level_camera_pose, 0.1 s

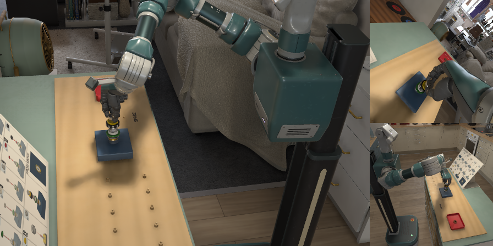R -150 766 1097, 0 100 0, -51 1 86, 16, tips 15 30 124, 24 60 125, 7 62 125, -10 43 56, -22 42 51. Base. Camera 894, 4 58 81, 100 -7 0
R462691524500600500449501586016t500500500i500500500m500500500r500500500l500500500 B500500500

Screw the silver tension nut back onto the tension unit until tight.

R463692524500600500497500600001t500514496i499496499m499490496l500499501
